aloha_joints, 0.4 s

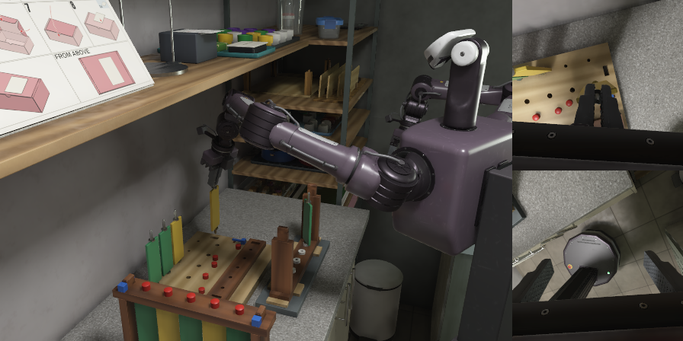R joints 143 74 -137 107 -79 27 115, 440 -344 232, 5 29 -95, 11 -95 -29, 110. L joints 116 34 -119 70 -70 10 -43, 672 287 253, 33 7 -94, 21 -98 0, 7. Torso joints 840. Base. Camera -476 1026 828, 73 -58 -37, -62 -78 0
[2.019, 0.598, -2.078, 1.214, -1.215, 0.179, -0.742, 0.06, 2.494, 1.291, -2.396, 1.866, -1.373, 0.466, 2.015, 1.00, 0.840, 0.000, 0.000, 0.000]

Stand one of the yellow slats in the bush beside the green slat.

[2.128, 0.589, -2.099, 1.563, -1.309, 0.115, -0.179, 0.00, 2.492, 1.288, -2.396, 1.865, -1.371, 0.467, 2.015, 1.00, 0.840, 0.000, 0.000, 0.000]
